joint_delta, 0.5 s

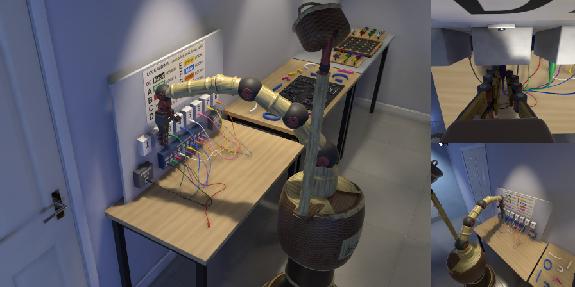R joints -30 40 13 53 -1 70 12, 709 381 276, 5 1 -100, 30 -95 0, 10. Torso joints 240. Base. Camera -832 1452 1453, 62 -57 -54, -67 -74 1

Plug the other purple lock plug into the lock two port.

R504544478451500525495490
